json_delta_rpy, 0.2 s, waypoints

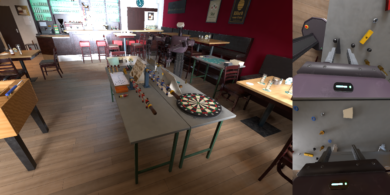R 427 -428 224, 0 0 -100, -58 -82 0, 67. L 354 -68 122, 0 0 -100, 87 -48 0, 37. Base. Camera 2666 795 852, -76 -42 -50, -50 87 2

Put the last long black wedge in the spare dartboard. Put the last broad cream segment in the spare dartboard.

{"right": {"position": {"x": 0.8, "y": 0.9, "z": 0.1}, "rotation": {"roll": -0.1, "pitch": 0.1, "yaw": 0.0}}, "left": {"position": {"x": 0.3, "y": 0.8, "z": -0.1}, "rotation": {"roll": -0.3, "pitch": -0.1, "yaw": 0.3}}, "base": {"forward": -13.8, "left": -16.0, "turn_left": -0.2}}
